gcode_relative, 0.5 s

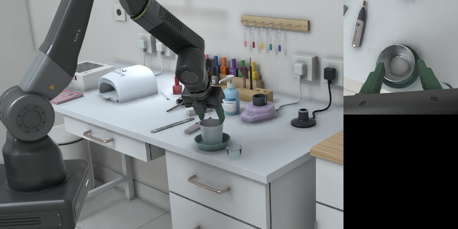R 514 293 101, 22 52 -83, 91 -41 -1, 54. Camera 496 -1300 678, -6 94 -33, 100 3 -8

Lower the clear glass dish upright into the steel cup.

G91 G1 X37.7 Y-51.3 Z1.3 A-18.2 B7.9 C0.6 S14.7
